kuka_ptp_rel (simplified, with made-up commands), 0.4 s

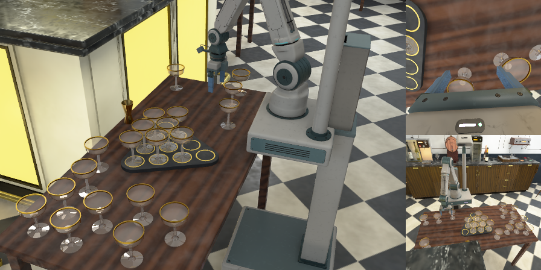R joints 20 19 -2 133 2 28 -15, 392 -132 164, 1 0 -100, -14 -99 0, 105. Torso joints 595. Base. Camera -89 1542 1015, 26 -80 -54, -95 -31 1

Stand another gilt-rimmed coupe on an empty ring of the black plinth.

PTP_REL {A1 7.19, A2 2.00, A3 -4.12, A4 -0.97, A5 3.90, A6 -0.76, A7 0.70}
